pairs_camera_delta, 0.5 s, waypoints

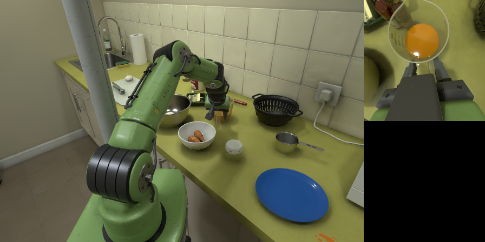R 167 -27 1005, 20 48 86, 95 12 -29, 46. Camera 574, -6 -85 -53

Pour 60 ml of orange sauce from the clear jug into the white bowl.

position x=+0 y=+0 z=+1 rotation rx=+0.1 ry=+0.0 rz=+0.0 grip=-40
